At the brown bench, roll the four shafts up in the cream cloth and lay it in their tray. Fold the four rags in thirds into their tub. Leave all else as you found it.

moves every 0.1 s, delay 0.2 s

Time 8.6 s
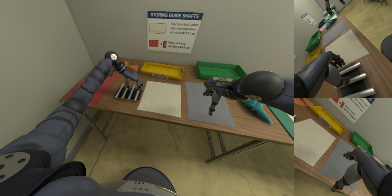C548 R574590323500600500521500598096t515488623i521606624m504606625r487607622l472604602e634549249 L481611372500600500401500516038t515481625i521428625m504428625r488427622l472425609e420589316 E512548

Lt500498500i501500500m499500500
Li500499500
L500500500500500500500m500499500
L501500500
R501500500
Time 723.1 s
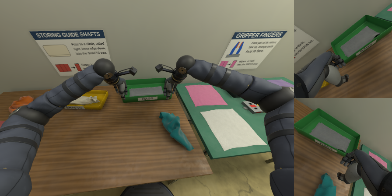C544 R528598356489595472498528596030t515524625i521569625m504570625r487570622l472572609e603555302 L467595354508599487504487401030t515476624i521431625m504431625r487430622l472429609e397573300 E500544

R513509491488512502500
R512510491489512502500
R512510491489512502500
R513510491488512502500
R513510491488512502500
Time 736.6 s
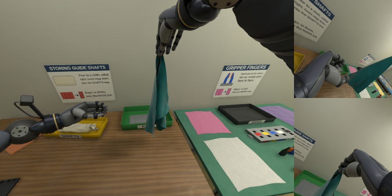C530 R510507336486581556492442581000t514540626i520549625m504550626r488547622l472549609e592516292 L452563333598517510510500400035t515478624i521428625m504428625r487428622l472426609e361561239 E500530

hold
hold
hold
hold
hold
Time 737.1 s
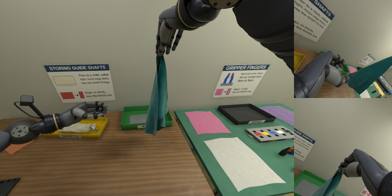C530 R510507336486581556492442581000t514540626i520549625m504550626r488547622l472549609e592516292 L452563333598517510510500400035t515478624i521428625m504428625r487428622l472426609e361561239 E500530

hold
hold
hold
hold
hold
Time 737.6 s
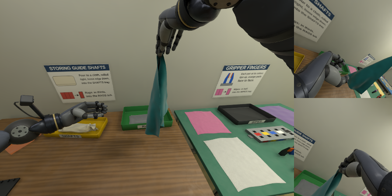C530 R510507336486581556492442581000t514540626i520549625m504550626r488547622l472549609e592516292 L452563333598517510510500400035t515478624i521428625m504428625r487428622l472426609e361561239 E500530

hold
hold
hold
hold
hold
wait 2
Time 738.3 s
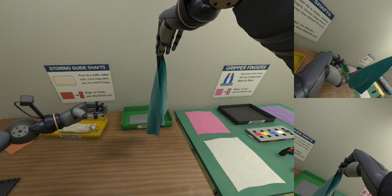C530 R510507336486581556492442581000t514540626i520549625m504550626r488547622l472549609e592516292 L452563333598517510510500400035t515478624i521428625m504428625r487428622l472426609e361561239 E500530

hold
hold
hold
hold
hold
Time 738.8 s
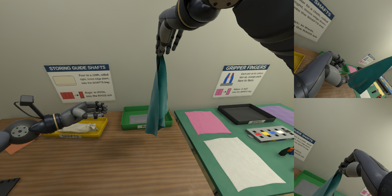C530 R510507336486581556492442581000t514540626i520549625m504550626r488547622l472549609e592516292 L452563333598517510510500400035t515478624i521428625m504428625r487428622l472426609e361561239 E500530

hold
hold
hold
hold
hold
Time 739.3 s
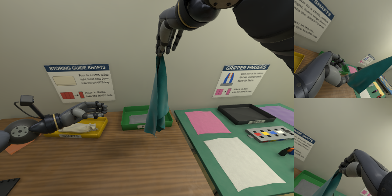C530 R510507336486581556492442581000t514540626i520549625m504550626r488547622l472549609e592516292 L452563333598517510510500400035t515478624i521428625m504428625r487428622l472426609e361561239 E500530

hold
hold
hold
hold
hold
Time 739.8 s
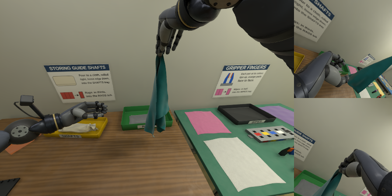C530 R510507336486581556492442581000t514540626i520549625m504550626r488547622l472549609e592516292 L452563333598517510510500400035t515478624i521428625m504428625r487428622l472426609e361561239 E500530

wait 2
R501500500
R502500500e502498497 B499500501
R502500501 L499500499 B498500503
R502499502 L498500498 B497500506
R502500504500501500500 L496499498500499500500 B496500508
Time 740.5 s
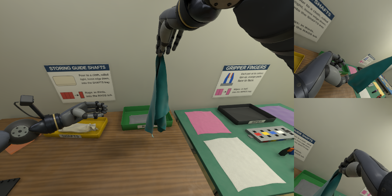C530 R510507336486582556492443581000t514540626i520549625m504550626r488547622l472549609e593516291 L452564333598517510510500400035t515478624i521428625m504428625r487428622l472426609e361560239 E500530

R503500505 L496499498 B495500509
R506500506500502500500 L496500498500499500500 B494500511
R508500506 L497500498500499500500 B492500513
R509500507500502500500 L497500498 B491500515
R510499507501503500500 L497500497500499500500 B491500516
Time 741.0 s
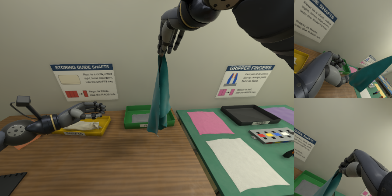C530 R512507339486582556493443582000t514540626i520549625m504550626r488547622l472549609e594516292 L451564332598517511511500401035t515478624i521428625m504428625r487428622l472426609e361557237 E500530

R512499508501503500500 L497500498 B490500518
R514500510500503500500 L497500499500499500500 B489500519
R515500510500503500500 L497499499 B488500520
R516499509500504500500 L498500498 B487500521
R517500509500504500500 L498500498 B487500522
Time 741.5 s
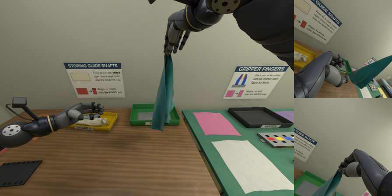C530 R519507344490581557498442582000t514540626i520549625m504550626r488547622l472549609e597519291 L449564331598517513513500401035t515478624i521428625m504428625r487428622l472426609e360554233 E500530

R518500509500504500500 L498499498500499500500 B487500523
R519500510500504500500 L498500499 B486500524
R520500510500505500500e509502494 B485500525
R521500509500505500500 L499500499 B485500525
R521499508501505500500 B486500525
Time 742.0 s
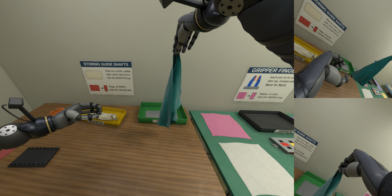C530 R528507349494582557504443582000t514540626i520549625m504550626r488547622l472549609e601521289 L448564331598517514514500401035t515478624i521428625m504428625r487428622l472426609e360553231 E500530

R522500508500505500500 B486500525
R523500509500505500500 B486500525
R524500508500505500500 B486500524
R523500506500505499500 B486500524
R523499505500505499500 L501499500 B486500523
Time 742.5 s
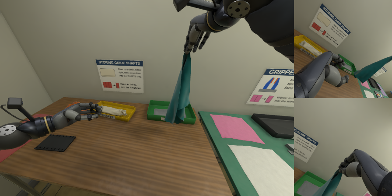C530 R539506354499581558511443581000t514540626i520549625m504550626r488547622l472549609e605523287 L447563331598517514514500401035t515478624i521428625m504428625r487428622l472426609e361553233 E500530

R522499505500505500500 B487500523
R522500505500505500500e509502493 L502500501 B487500521
R521501504500504500500e509502492 Le500505502 B488500520
R521500502501504500500e509503493 L503500500500501500500 B489500519
R519499502500504500500 L502499500 B490500518
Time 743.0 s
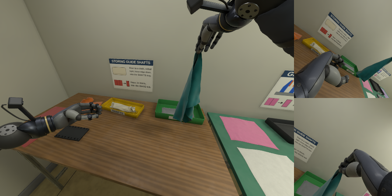C530 R552507357505582558518443580000t514540626i520549625m504550626r488547622l472549609e610525284 L448564331598517514514500401035t515478624i521428625m504428625r487428622l472426609e360554232 E500530

R518500502500504500500 L502501502 B490500516
R517500502500504500500 L503500502 B491500514
R516500500500503500500 L504500501500501500500 B492500513
R515500500500503500500 L504500501 B494500511
R513500499500503500500 L503500502500501500500 B495500509
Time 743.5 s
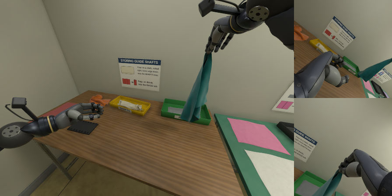C530 R562507358509581557524442578000t514540626i520549625m504549626r488547622l472549609e613527281 L449564331598517513513500401035t515478624i521428625m504428625r487428622l472426609e360556235 E500530

R511500499500502500500 L503500502 B496500507
R510500499500502500500 L504500502500501500500 B497500505
R508500498 L504500502
R506500498500501500500 L504500502500501500500 B499500501
R505500498 L504500502500501500500
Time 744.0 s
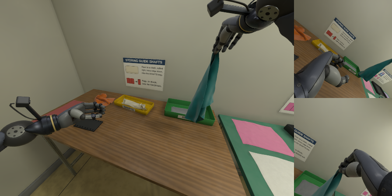C530 R569507357511581557528443577000t514540626i520549625m504549626r488547622l472549609e616528279 L451564332598517511511500401035t515478624i521428625m504428625r487428622l472426609e360559238 E500530

R503500498500501500500
hold
R501499499 L501500500
hold
R501500500
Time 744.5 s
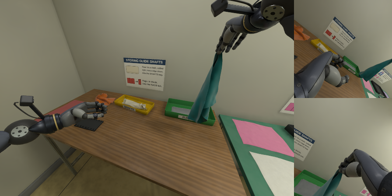C530 R571507356512582557529443577000t514540626i520549625m504549626r488547622l472549609e617528279 L452564333598517510510500400035t515478624i521428625m504428625r487428622l472426609e361560239 E500530

hold
hold
hold
E499499
E488501
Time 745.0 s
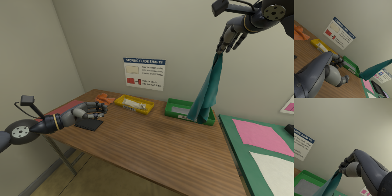C530 R571507356512582557529443577000t514540626i520549625m504549626r488547622l472549609e617529278 L453564333598517510510500400035t515478624i521428625m504428625r487428622l472426609e361560240 E500530

E463506
E435512
E419515
E426514
E451509
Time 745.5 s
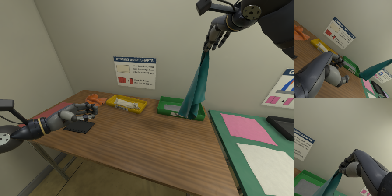C532 R548506367502582558516443580000t514540626i520549625m504549626r488547622l472549609e607528298 L436563324595517526526500404035t515478624i521428625m504428625r487428622l472426609e361560216 E491532

hold
hold
hold
hold
hold
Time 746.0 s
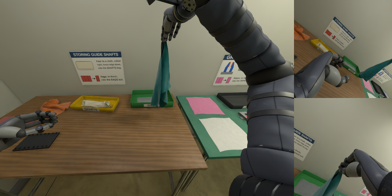C534 R518505374490582557498443582000t514540626i520549625m504549626r488547622l472549609e589527319 L417562308587517546546500411035t515478624i521428625m504428625r487428622l472426609e366559187 E478534

hold
hold
hold
hold
hold
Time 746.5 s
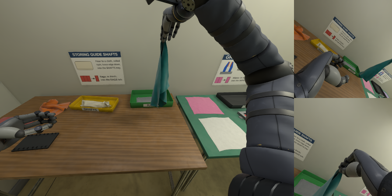C534 R517505374489582557498443582000t514540626i520549625m504549626r488547622l472549609e589527320 L417562308587517546547500412035t515478624i521428625m504428625r487428622l472426609e366559187 E478534

hold
hold
hold
hold
hold
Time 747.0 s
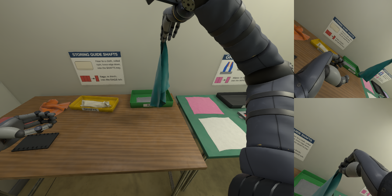C534 R517505374489582557498443582000t514540626i520549625m504549626r488547622l472549609e589527320 L417562308587517546547500412035t515478624i521428625m504428625r487428622l472426609e366559187 E478534

hold
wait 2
L508500503499506505500
L516500506499511510500
L518501508499513512500
L518501508498513512500
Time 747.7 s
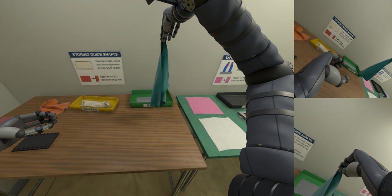C534 R517505374489582557498443582000t514540626i520549625m504549626r488547622l472549609e589527320 L418562308588520543544501410035t515478624i521428625m504428625r487428622l472426609e366561189 E478534

L519500507498513512500
L519500506499513512500
L519500507499513512500
L520500507498513512500
L520501507498513512500
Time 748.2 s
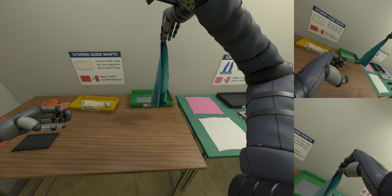C534 R517505374489582557498443582000t514540626i520549625m504549626r488547622l472549609e589527320 L428564311589540521520505402035t515478624i521428625m504428625r487428622l472426609e364572205 E478534

L520501507499514512500
L520501507499514512500
L520500507498513512500
L520501507498513512500
L520501506499513512500
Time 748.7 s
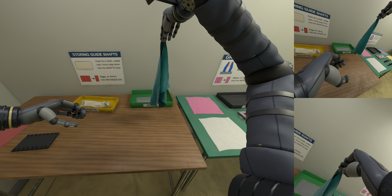C534 R517505374489582557498443582000t514540626i520549625m504549626r488547622l472549609e589527320 L438565314580560498494504400035t515478624i521428625m504428625r487428622l472426609e366575227 E478534

L520501506502511512500
L519501506506510512500
L519502505507510511500
L519502504507510511500
L519502505507509512500
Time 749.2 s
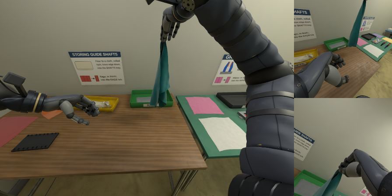C534 R517505374489582557498443582000t514540626i520549625m504549626r488547622l472549609e589527319 L449566317561578483470503405035t515478624i521428625m504428625r487428622l472426609e372571247 E478534

L520502505507509512500
L520503504507510511500e511489520
L519503504507510511500
L519502504507509511500
L519502504507509512500
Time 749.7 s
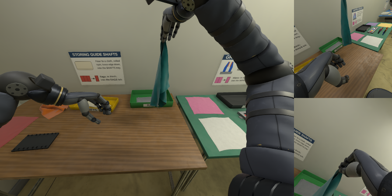C534 R517506374489582557498443582000t514540626i520549625m504549626r488547622l472549609e589527319 L458569320540590484452506413035t515478624i521428625m504428625r487428622l472426609e378566259 E478534

L519503504507510512500
L520503504507510511500
L520503504507510511500
L519503504507509511500
L519504504507509512500
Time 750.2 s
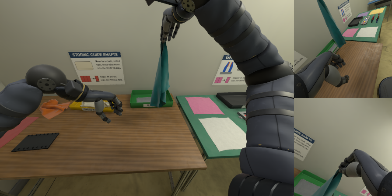C534 R517506374489582557498443582000t514540626i520549625m504549626r488547622l472549609e589527319 L468571322517598491436504423035t515478624i521428625m504428625r487428622l472426609e386561269 E478534

L519503504507509511500
L520503504509509510500
L519504504511508508500
L519504503512507507500
L519504503513507507500
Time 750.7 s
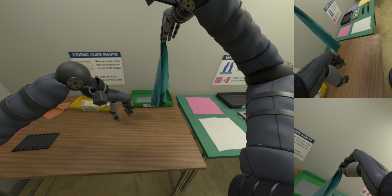C534 R517506374489582557498443582000t514540626i520549625m504549626r488547622l472549609e589527319 L477573325496600505424500435035t515478624i521428625m504428625r487428622l472426609e394556277 E478534

L519504504513507507500
L519505504512507507500
L519505504512507507500
L518505504512507507500
L518504504512507507500e513493507
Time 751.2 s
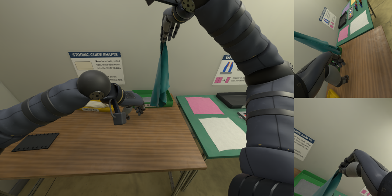C534 R517506374489582557498443582000t514540626i520549625m504549626r488547622l472549609e589527320 L487575328486595528416503446035t515478624i521428625m504428625r487428622l472426609e401554282 E478534

L519505504512507507500
L519505505512507507500
L518505505513507507500
L517506505513507507500
L517506505512507507500
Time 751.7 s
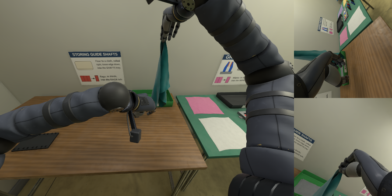C534 R517505374489582557498443582000t514540626i520549625m504549626r488547622l472549609e589527320 L496576331479585548410502457035t515478624i521428625m504428625r487428622l472426609e407552285 E478534

L516507507513506506500
L515507508514504505500
L514508509515503505500
L514507509515503504500
L513508510515503504500
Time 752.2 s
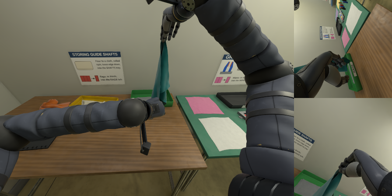C534 R517505374489582557498443582000t514540626i520549625m504549626r488547622l472549609e589527319 L505579336476566571405500468035t515478624i521428625m504428625r487428622l472426609e415553289 E478534

L513508510515503504500
L513508510515503505500
Re501500500 L513508510515503505500e513515504
L513509510515503504500e513524503
L512508509514502504500e510530501
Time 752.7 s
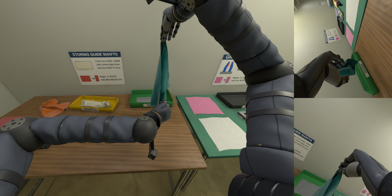C534 R517505374489582557498443582000t514540626i520549625m504549626r488547622l472549609e589527319 L513583342476542588404500473035t515478624i521428625m504428625r487428622l472426609e422559291 E478534

L507505506509501503500
hold
hold
hold
hold
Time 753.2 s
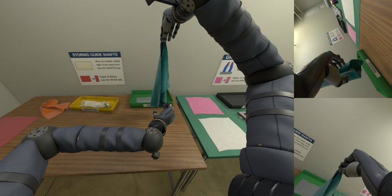C534 R517506374489582557498443582000t514540626i520549625m504549626r488547622l472549609e589527320 L517585346476526594403500475035t515478624i521428625m504428625r487428622l472426609e425567291 E478534

L500500500
hold
hold
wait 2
L499502507e500509499
L499504513e502518498
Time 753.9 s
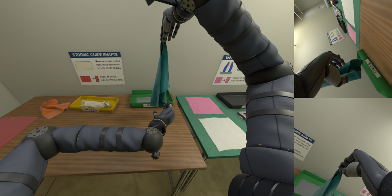C534 R517506374489582557498443582000t514540626i520549625m504549626r488547622l472549609e589527320 L517585346476526594403500476035t515478624i521428625m504428625r487428622l472426609e425567291 E478534

L498506517500499500500e502516498
L498505516t500499500i500501500
L499505516500499500500t500500501m500501500
L499506516500499500500m499500500l500501500
L499506516500499500500m500501500
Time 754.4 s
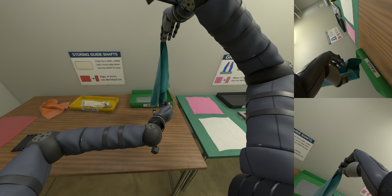C534 R517505374489582557498443582000t514540626i520549625m504549626r488547622l472549609e589527319 L516587353475526593403500474035t515478624i521428625m504428625r487428622l472426609e426572291 E478534

L499505515500499500500
L499503509
hold
hold
hold
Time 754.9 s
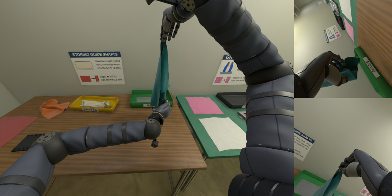C534 R517505374489582557498443582000t514540626i520549625m504549626r488547622l472549609e589527319 L516590360474526593404499473034t515478625i521429625m504429625r487428622l472426609e427573291 E478534

L500500500
hold
Lt500496499i500503500m500502500r500503500l500502500
Lt500493499i500505500m500505500r500506500l500505500
Li500505500
Li500505500m500505500r500506500l500505500
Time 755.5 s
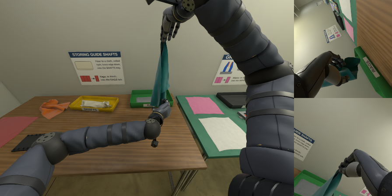C534 R517505374489582557498443582000t514540626i520549625m504549626r488547622l472549609e589527319 L516590360474526593404499473031t515476624i521430625m504430625r487429622l472427609e427573291 E478534

Lt500497500i500504500m500504500l500504500
Lt500499500i500502500m500501500
Lt500501500i500501500m500501500
Lt500499500i500502500
Lt501493499i500505499m500502500
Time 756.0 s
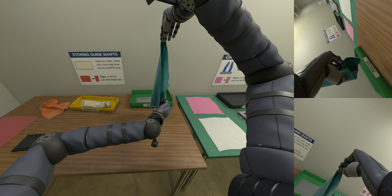C534 R517505374489582557498443582000t514540626i520549625m504549626r488547622l472549609e589527319 L516590360474526593404499473020t515471624i521437625m504436625r487436622l472434609e427573291 E478534

Lt501500500i500501500m499500500
Lt500496499i500503499m500502499r500507500l501507500
Lt500498501i500504500m500505500r500506500l501506500
Lm500504500r501506500l500506500
Lt500498501m500504501r501506499l500506500
Lt500496500i500504500m500505500r500506500l500506500
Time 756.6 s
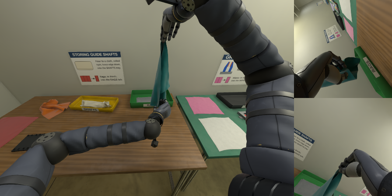C534 R517505374489582557498443582000t514540626i520549625m504549626r488547622l472549609e589527319 L516590360474526593404499473010t515466624i521442625m504440625r487442622l473440610e427573291 E478534

Lt500495500i500504500m500505500r500505500l500505500
Lt500495500i500504500m500505500r500505500l500505500
Lt500495500i500504500m500505500r500505500l500505500
Lt500494500i500505500m500505500
Lt500493499i500506499m500506499
